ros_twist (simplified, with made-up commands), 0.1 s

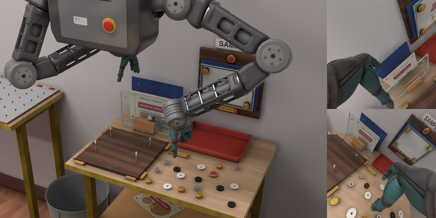R 26 -260 144, 1 -1 -100, 100 10 0, 51, tips 15 0 124, 15 88 122, 6 43 74, -10 40 66. L 278 81 259, 0 1 -100, -98 18 1, 96, tips 15 12 123, 21 -106 124, 4 -106 125, -13 -107 122. Base. Camera -1231 -764 1025, 80 36 -47, 42 -91 1

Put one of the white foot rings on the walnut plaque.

right_twist: {linear: {x: 0.022, y: -0.015, z: -0.082}, angular: {x: 0.00, y: -0.01, z: -0.45}}
right_gripper: {position: 0.035}
right_thumb: {thumb_x: 0.000, thumb_y: 0.044, thumb_z: -0.060}
right_index: {index_x: 0.001, index_y: -0.024, index_z: 0.005}
right_middle: {middle_x: 0.000, middle_y: 0.000, middle_z: 0.000}
right_ring: {ring_x: 0.000, ring_y: 0.000, ring_z: 0.000}
left_twist: {linear: {x: 0.000, y: 0.000, z: 0.000}, angular: {x: 0.00, y: 0.00, z: 0.00}}
left_gripper: {position: 0.096}
left_thumb: {thumb_x: 0.000, thumb_y: 0.000, thumb_z: 0.000}
left_index: {index_x: 0.000, index_y: 0.000, index_z: 0.000}
left_middle: {middle_x: 0.000, middle_y: 0.000, middle_z: 0.000}
left_ring: {ring_x: 0.000, ring_y: 0.000, ring_z: 0.000}
cmd_vel: {linear: {x: 0.000, y: 0.000}, angular: {z: 0.00}}
